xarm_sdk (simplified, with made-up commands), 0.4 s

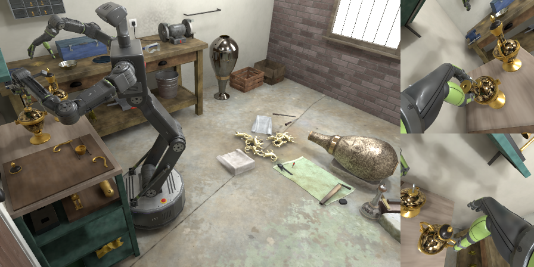R 509 -221 1215, 13 2 -99, 99 11 13, 96, tips 15 -12 123, 21 106 124, 4 106 125, -13 107 122, -28 104 102. L 561 72 1101, 11 -18 -98, -53 82 -21, 22, tips 16 -27 125, 24 -64 126, 6 -65 125, -10 -43 55, -22 -42 51. Base. Camera -20 1547 1785, -19 -79 -58, -97 24 0
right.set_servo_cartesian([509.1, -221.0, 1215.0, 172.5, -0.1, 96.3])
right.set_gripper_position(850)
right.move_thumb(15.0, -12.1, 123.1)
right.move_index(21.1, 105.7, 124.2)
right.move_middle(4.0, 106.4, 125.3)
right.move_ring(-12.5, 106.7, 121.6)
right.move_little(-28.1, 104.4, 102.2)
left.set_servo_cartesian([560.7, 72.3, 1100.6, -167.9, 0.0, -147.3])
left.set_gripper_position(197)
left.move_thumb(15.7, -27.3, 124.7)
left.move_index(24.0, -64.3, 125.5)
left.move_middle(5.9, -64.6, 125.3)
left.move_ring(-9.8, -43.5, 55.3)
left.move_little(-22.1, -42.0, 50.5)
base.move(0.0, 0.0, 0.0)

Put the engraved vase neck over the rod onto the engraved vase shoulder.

right.set_servo_cartesian([509.4, -222.2, 1214.6, 172.5, -0.1, 96.3])
right.move_thumb(14.9, -12.0, 123.1)
right.move_index(21.1, 105.6, 124.3)
right.move_ring(-12.6, 106.7, 121.6)
left.set_servo_cartesian([598.6, 19.2, 1116.7, -167.8, 0.1, -147.3])
left.set_gripper_position(69)
left.move_thumb(17.1, -43.0, 120.9)
left.move_index(22.9, -57.3, 123.7)
left.move_middle(5.5, -56.6, 122.7)
left.move_ring(-9.9, -43.7, 55.2)
left.move_little(-21.7, -42.0, 50.5)
base.move(0.0, -0.1, 0.0)
